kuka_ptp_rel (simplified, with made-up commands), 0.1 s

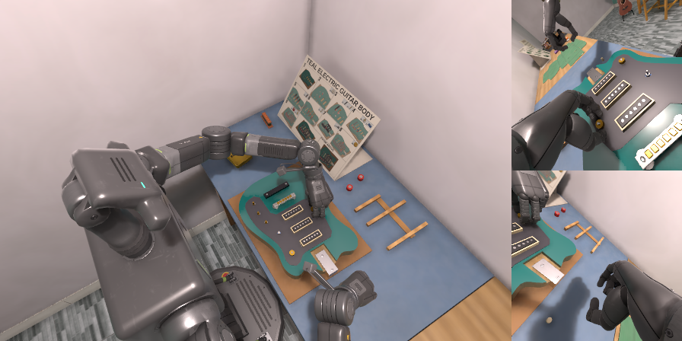R joints 18 59 -31 133 34 -78 48, 380 -248 957, 0 0 -100, 100 8 0, 12, tips 18 28 106, 17 66 107, 7 44 74, -10 40 66, -21 39 60. L joints 57 22 -65 72 90 -72 -64, 469 34 889, -1 1 -100, 21 98 0, 23, tips 15 -27 124, 24 -66 125, 5 -65 125, -10 -41 60, -22 -41 54. Torso joints 378. Base. Camera 126 -319 1890, 21 50 -84, 86 -51 -9

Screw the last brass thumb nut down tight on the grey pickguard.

R: PTP_REL {A1 -0.03, A2 0.05, A3 0.03, A4 -0.07, A5 0.06, A6 0.11, A7 -0.04}
R: GRIP(12.1)
L: PTP_REL {A1 -1.50, A2 2.24, A3 -0.43, A4 5.56, A5 -7.14, A6 5.09, A7 13.74}
L: GRIP(26.3)
L: SET_index({index_x -0.3, index_y 1.8, index_z 0.2})
L: SET_ring({ring_x 1.0, ring_y 1.2, ring_z 1.7})
